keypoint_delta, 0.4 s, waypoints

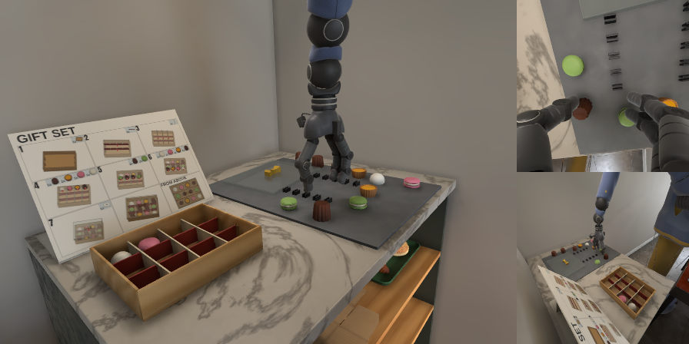R 149 277 773, -1 100 0, 82 1 57, 80, tips 0 -52 176, 15 51 178, -15 50 178. Base. Camera 1225, -2 30 95, 100 6 0

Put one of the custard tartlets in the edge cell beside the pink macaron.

R639504562496501503508498500t500500500i500500500m500500500
